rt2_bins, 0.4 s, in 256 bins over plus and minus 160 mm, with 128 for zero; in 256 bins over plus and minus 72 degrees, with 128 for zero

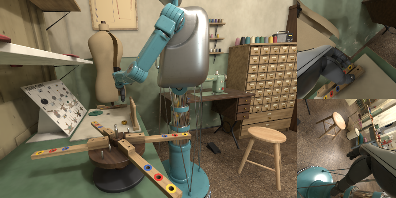R 2 -254 0, 3 28 -96, -100 -4 -4, 96, tips 15 -12 123, 21 106 124, 4 106 125. L 441 -27 71, 0 0 -100, -42 91 0, 29, tips 15 -25 124, 24 -69 125, 7 -69 125. Base. Camera -15 970 329, 23 -94 -24, -97 -23 -5

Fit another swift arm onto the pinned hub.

0 128 128 128 128 128 128 0 128 128 128 128 128 128 128 128 128 128 127 122 128 128 128 178 128 128 128 128 128 128 128 128 128 128 128 128
